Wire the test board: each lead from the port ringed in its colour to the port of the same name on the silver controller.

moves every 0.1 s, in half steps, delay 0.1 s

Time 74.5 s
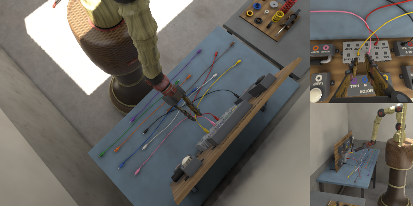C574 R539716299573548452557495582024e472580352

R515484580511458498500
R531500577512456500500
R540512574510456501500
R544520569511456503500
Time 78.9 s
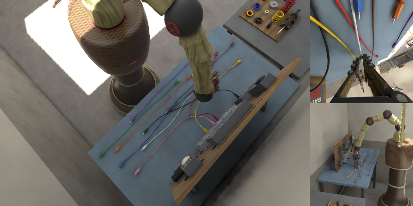C574 R578747360543567560444468576012e512605345

R456416450493536497500e432422508
R450432432493536497500
R444446424493538497500
R441456419492538498500
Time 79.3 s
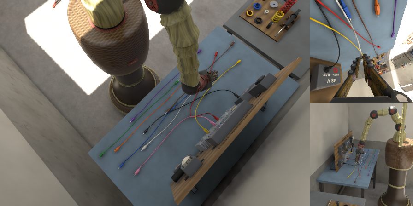C574 R569729349560568542467474591012e495583347

R443460418492538498500
R443462418490538499500
R440464417490540499500
R440468417490540499500
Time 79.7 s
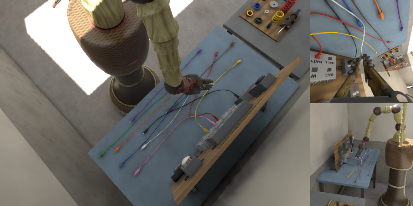C574 R558722332570569520492479598012e483575347

R439472415491538501500
R442478411489538502500
R443482410490540503500e460490508
R442490411490540503500
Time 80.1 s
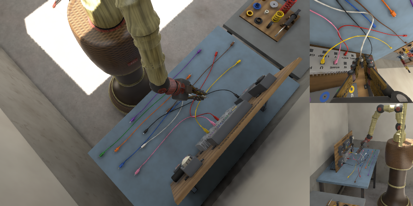C574 R547717317572569500515485598012e475571348

R443496413490540503500
R447510413490540503500
R456530416491540505500
R480558433491540505500
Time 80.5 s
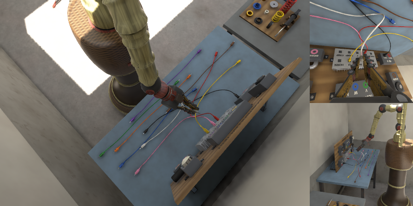C574 R535718297566570474544491589012e469573349

R505582455491538505500
R535588472491536505500
R558578479491530505500
R567554483495518503500
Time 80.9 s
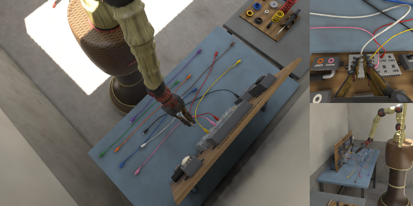C574 R538733288555570455565497576012e477589351

R563534488498508501500
R540512490
hold
hold
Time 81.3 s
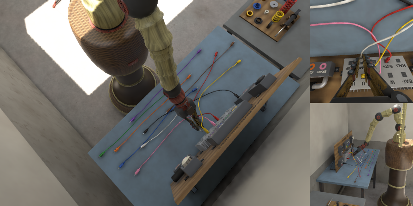C574 R548741285551570451570499572012e483595351

hold
hold
hold
R500498500
